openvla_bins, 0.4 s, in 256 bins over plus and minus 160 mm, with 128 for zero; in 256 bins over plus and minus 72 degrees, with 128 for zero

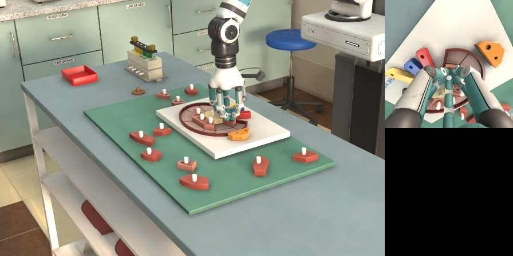R 107 -41 1709, 8 92 39, -92 22 -33, 10, tips 0 -13 146, 13 -4 146, 8 10 147, -8 10 146, -12 -4 147. Base. Camera 1586, -4 -91 -42

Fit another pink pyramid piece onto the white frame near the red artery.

128 128 128 128 128 128 33 128 124 128 132 127 128 131 131 128 125 131 128 123 126 128 128 128 128
